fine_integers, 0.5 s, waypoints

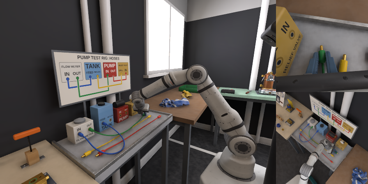R 640 103 18, 32 -59 -74, -88 -48 0, 17. Camera -46 781 391, 73 -66 -20, -67 -74 -2
64010,10291,1795,22648,-13430,8716,1656

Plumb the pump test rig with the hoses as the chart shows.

63686,11171,4452,23092,-12886,8888,26
